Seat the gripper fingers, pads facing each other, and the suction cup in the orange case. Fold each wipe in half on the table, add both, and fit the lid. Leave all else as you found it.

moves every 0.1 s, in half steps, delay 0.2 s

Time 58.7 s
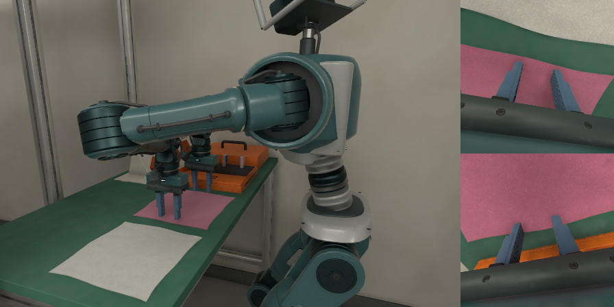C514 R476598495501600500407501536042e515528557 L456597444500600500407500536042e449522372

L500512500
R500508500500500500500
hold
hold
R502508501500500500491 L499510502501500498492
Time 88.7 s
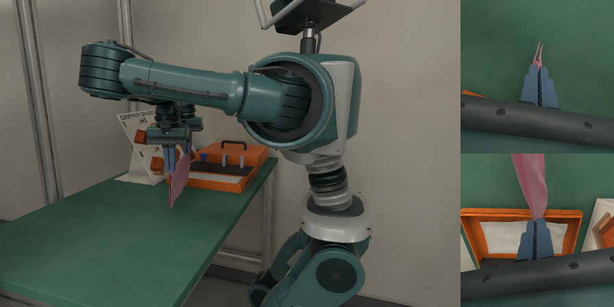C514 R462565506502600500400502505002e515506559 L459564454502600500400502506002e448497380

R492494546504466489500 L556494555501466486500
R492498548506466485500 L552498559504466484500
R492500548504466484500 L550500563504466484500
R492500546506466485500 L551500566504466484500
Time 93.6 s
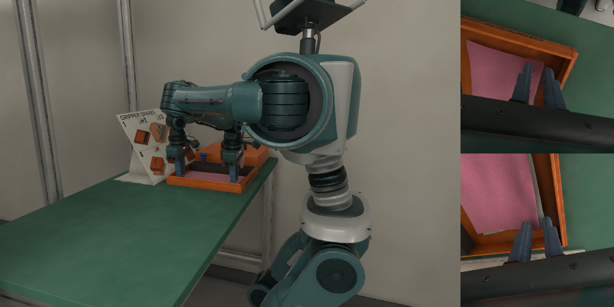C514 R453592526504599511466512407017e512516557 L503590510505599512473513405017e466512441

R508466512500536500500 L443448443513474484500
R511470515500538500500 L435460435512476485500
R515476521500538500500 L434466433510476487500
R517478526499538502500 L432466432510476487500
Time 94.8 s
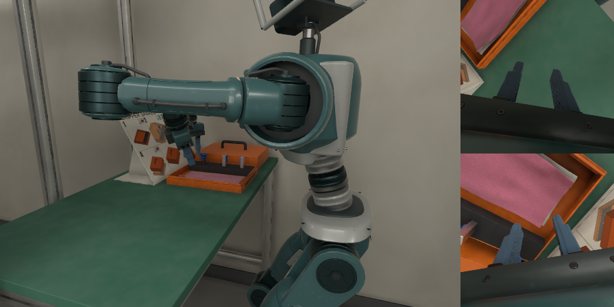C514 R463576541507600504407508463044e528511567 L468561474519589542529536411040e448506377

R524490537499538502500
R524488537500538500500
R525490536500536500500
R524490537499536502500
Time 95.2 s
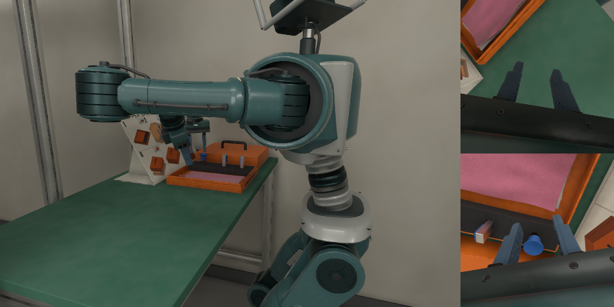C514 R468574549507600502401507490044e536509571 L467561473520588543531536412040e448507375

R522490537499536502500
R522488537500536500500
R524488537500536500500
R524490537499538502500
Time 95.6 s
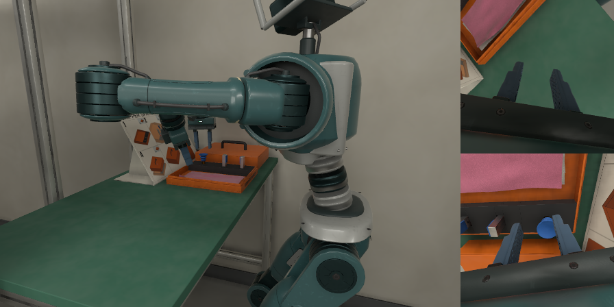C514 R473572557506600500402506518044e543509573 L467560473519588543531536412040e448507375

R524490537499538502500
R524490537500536500500
R523490535500536500500
R524490537500538500500
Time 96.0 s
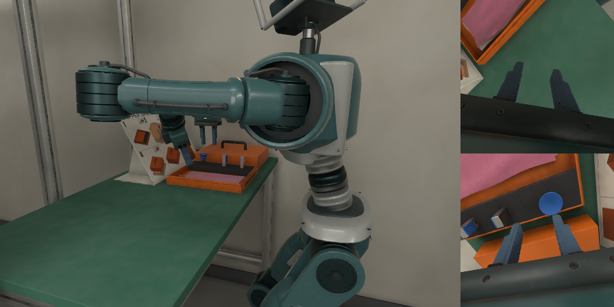C514 R479569565504600498411505545044e551509574 L467561473519588543531536412040e448507375

R524490537500536500500
R524490537502536501500
R524488537503538499500
R524488537501536498500
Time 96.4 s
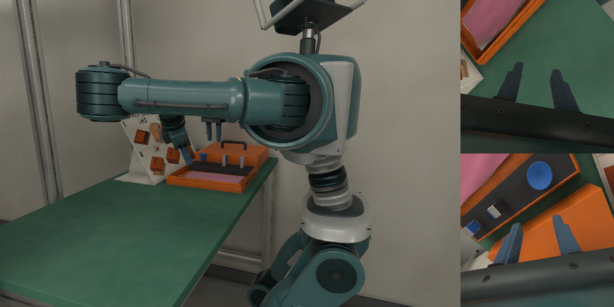C514 R484567573503600497427505568044e557509575 L467561473519588543531536412040e448507375

R522490537500536500500
R524490537502536501500
R524490537502538501500
R523490539502538501500
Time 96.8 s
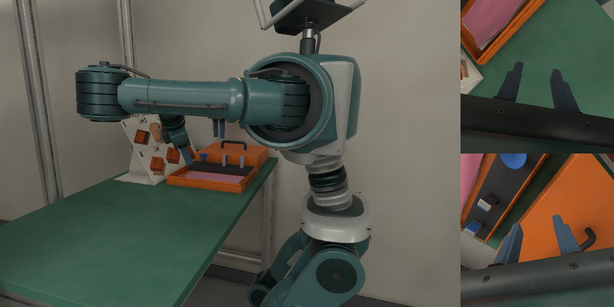C514 R488565581503600497445504584044e562509575 L467561473519588543531536412040e448507375

R523488539502536501500
R524488537502536501500
R524490537500538500500
R524490537500536500500
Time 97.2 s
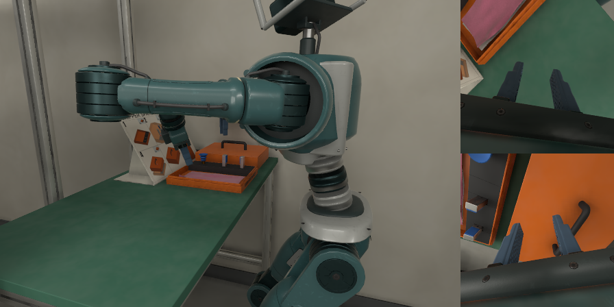C514 R494562590501600498474502597044e567509575 L467561473519588543531536412040e448507375

R524490537500536500500
R524490537502538501500
R524490537502536501500
R524490537502534501500
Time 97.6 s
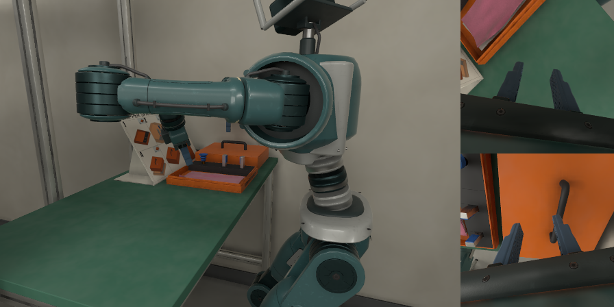C514 R499560598500600498502502600044e570509574 L467561473519588543531536412040e448507375

R518492531501530498500
R513494522501522498500
R506496511500510500500
hold
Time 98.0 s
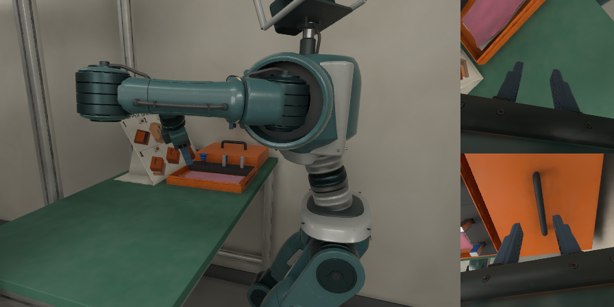C514 R504558606500600499528501596044e572509574 L467561473519588543531536412040e448507375

hold
hold
R501530498
R501558496502500501500
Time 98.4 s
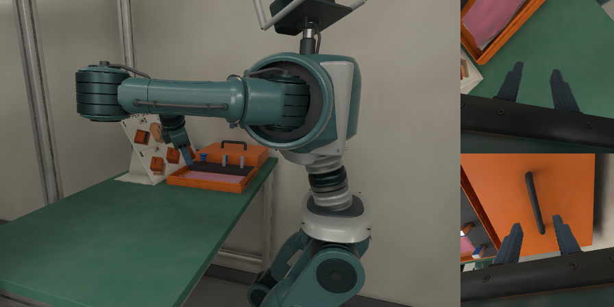C514 R505557607500600499532501595044e572509574 L467561473519588543531536412040e448507375

R503574497
R503574499
R501566498e499502502
R501556498e497500501
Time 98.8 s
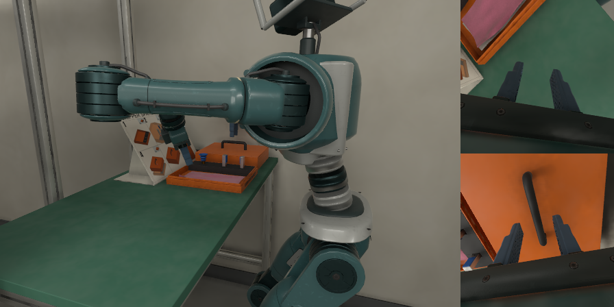C514 R506570607500600500532500595044e574511574 L467561473519588543531536412040e448507375

R500544500e497502501
R500536500e497506501
R498520499e497504501
Re500500500
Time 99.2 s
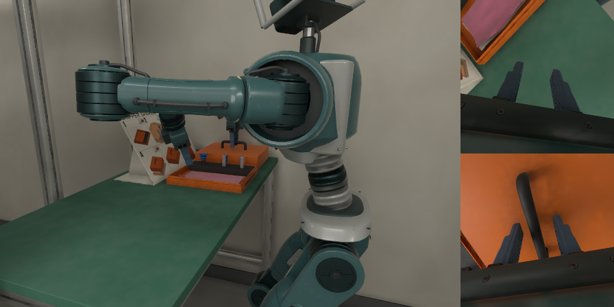C514 R506580606500600500532500595044e573512574 L467561473519588543531536412040e448506375

hold
R500498500500500500460
R500500500500500500460
R499500502500500500460
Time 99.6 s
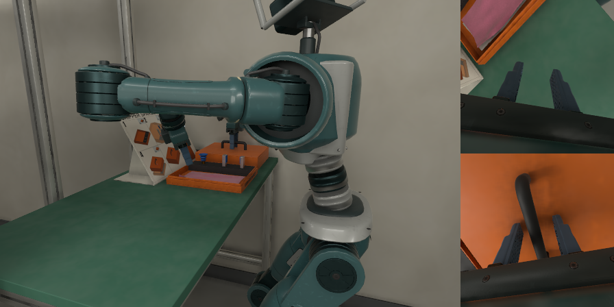C514 R506583606500600500532500595044e572512574 L467560473519588543531536412040e448506375

R500500500500500500467
R500500500
hold
hold
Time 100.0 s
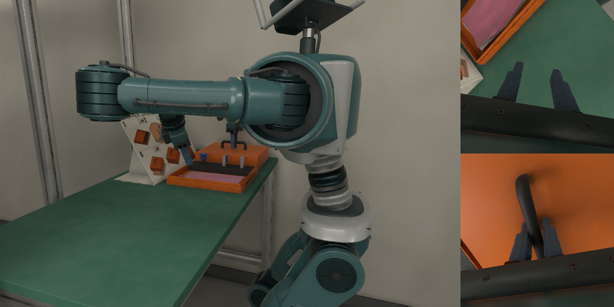C514 R506583606500600500532500595014e572512574 L467561473519588543531536412040e448507375

hold
R502468501
R502432501
R500404500
R500392496
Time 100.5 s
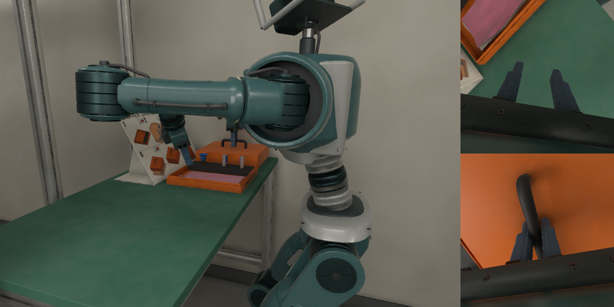C514 R506579606500600500532500595013e573512574 L467561473519588543531536412040e448507375

R493402475
R485422451
R478456425
R473482405
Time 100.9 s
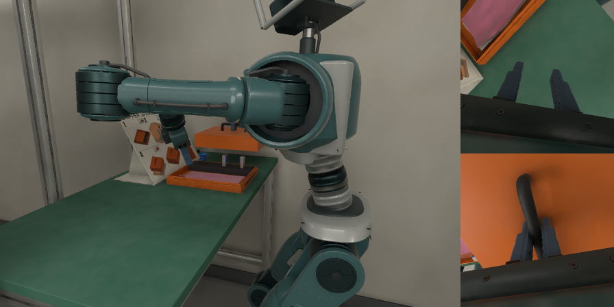C514 R505558603500600500532500595013e574510574 L467561473519588543531536412040e448507375

R472496398
R471498396
R469498395e475490503 Le502500501
R471498396499498497500e464488503
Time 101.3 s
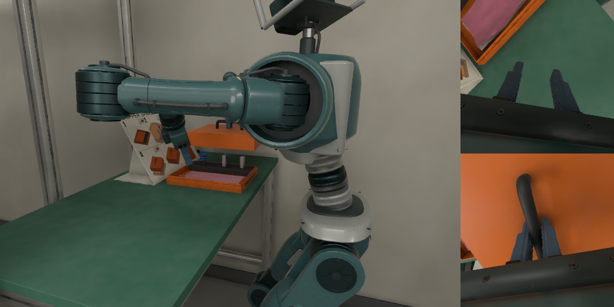C514 R499555583499600501533499595013e574509574 L467561473519588543531536412040e448507375

R471498396e460488503
R471498396
R469496395
R471500400
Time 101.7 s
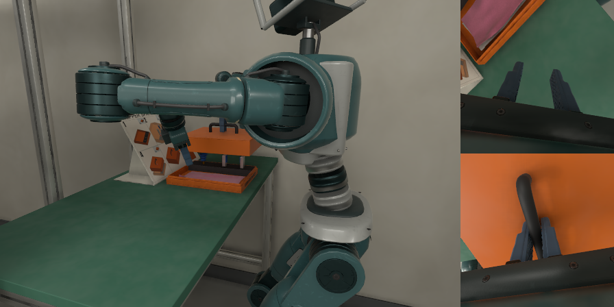C514 R492555560500600501532499595013e567507575 L467561473519588543531536412040e448507375

R476516415
R482532437
R489550463
R496560488e490508498
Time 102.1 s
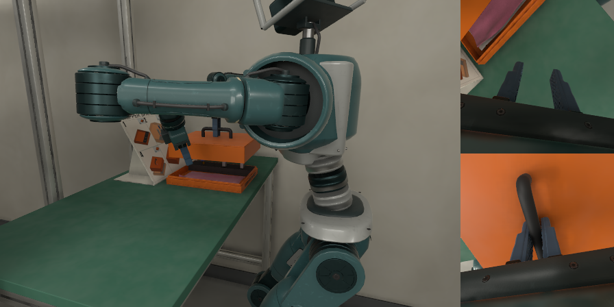C514 R486557541500600501532499595013e555506574 L466561473519588543531536412040e448507375

R500554500 Le500496500
R499540502
R500520500
hold
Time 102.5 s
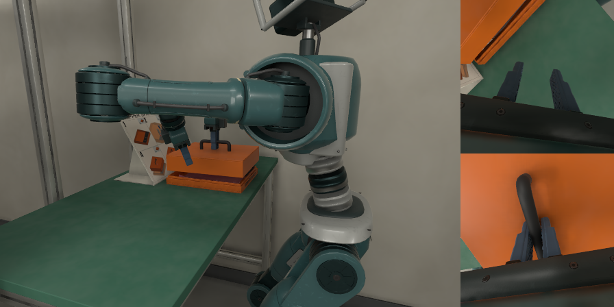C514 R485569538500600500532500595013e551507574 L467560473519588543531536412040e448507375

R500496500
hold
R500498500
R496504499
R494510500499500502500
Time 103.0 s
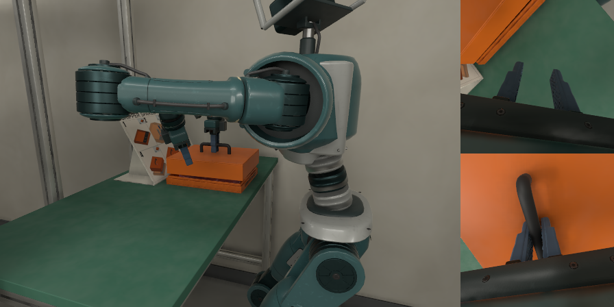C514 R485571538500600500532500595013e551508574 L467561473519588543531536412040e448506375

R496514500
R498514499
R500514500
R500514500
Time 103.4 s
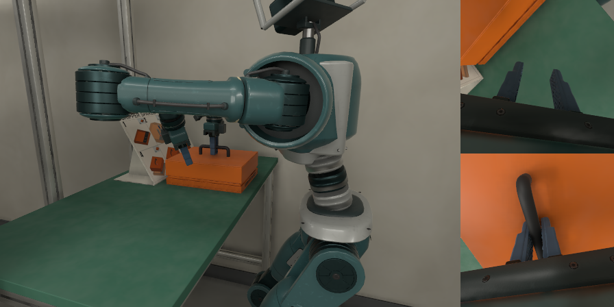C514 R485574538499600500532500595013e550509574 L467561473519588543531536412040e448506375

R500508500
hold
hold
R501506498500500500527
hold
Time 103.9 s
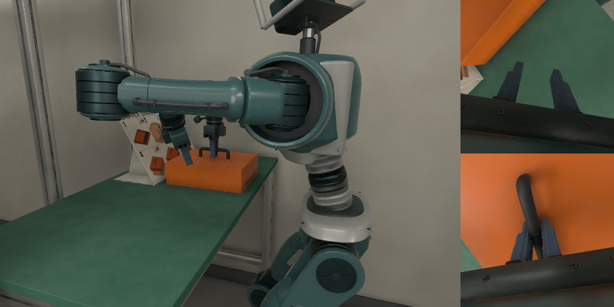C514 R484576538499600500531500595013e550510574 L467561473519588543531536412040e448506375

hold
hold
hold
hold
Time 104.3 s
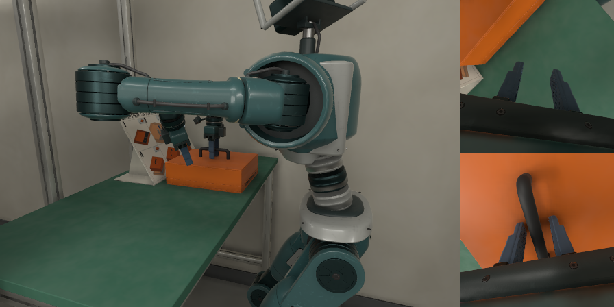C514 R484577538499600500531500595038e550510574 L467561473519588543531536412040e448506375

R500486500
R502462501
R502438501
R502422501
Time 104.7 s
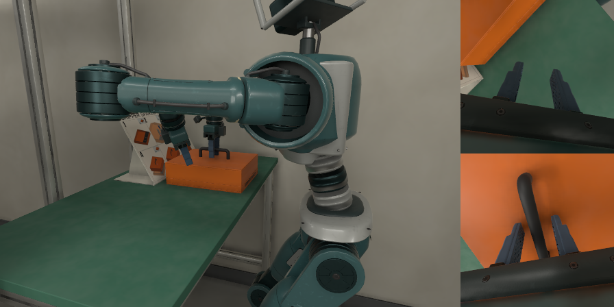C514 R484575538499600500532500595040e550510574 L467561473519588543531536412040e448506375

R500418500
R501422498
R501434498
R500454500
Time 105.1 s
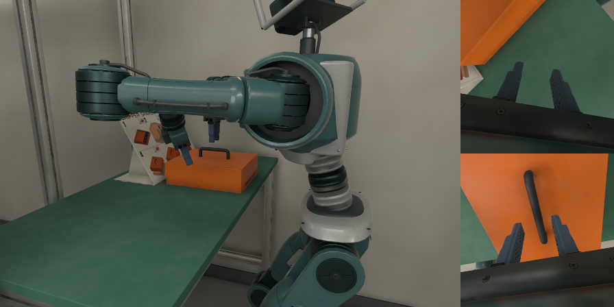C514 R485558538499600500532500595040e551506574 L467561473519588543531536412040e448506375

R500474500
hold
R500498500
hold
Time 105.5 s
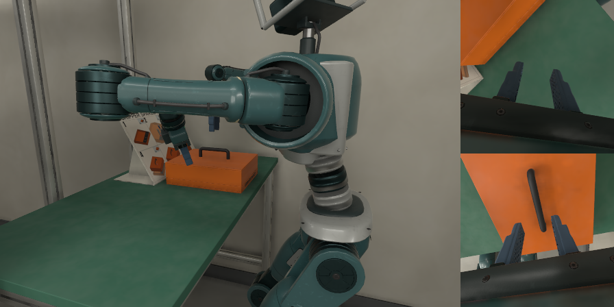C514 R485549538499600500532500595040e551503574 L467561473519588543531536412040e448506375

hold
hold
hold
hold
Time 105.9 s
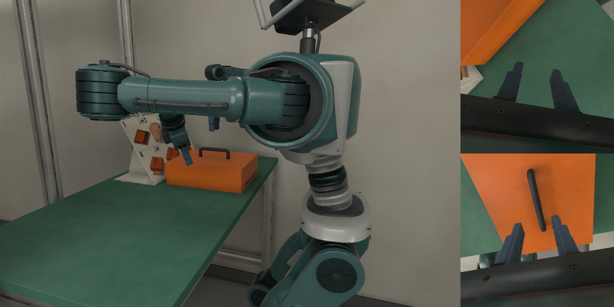C514 R485549538499600500532500595040e551503574 L467561473519588543531536412040e448506375

hold
hold
hold
hold
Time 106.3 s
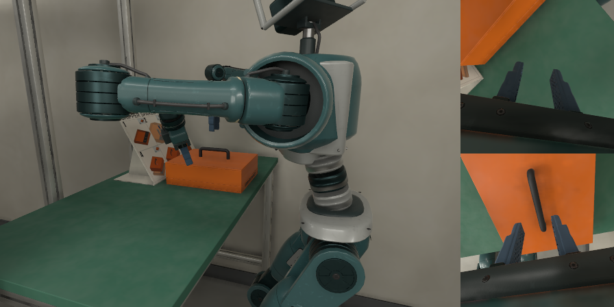C514 R485549538499600500532500595040e551503574 L467561473519588543531536412040e448506375

done
